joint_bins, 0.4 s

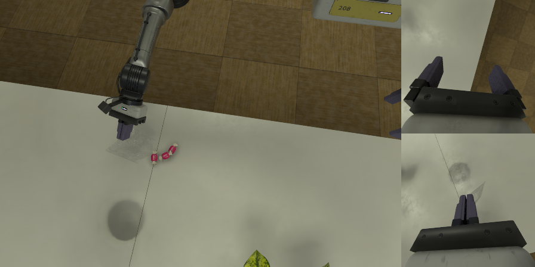R joints 38 79 -45 78 74 -33 -160, 562 -674 195, 74 -14 -66, -27 -96 -10, 1. L joints 72 38 -60 119 -88 82 -7, 445 67 315, 3 -52 -85, -100 -8 2, 94. Torso joints 310. Base. Camera 969 -375 1160, -42 -7 -91, -16 99 0

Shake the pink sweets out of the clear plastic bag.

129 127 129 125 131 127 123 0 128 128 128 128 128 128 128 255 128 128 128 128
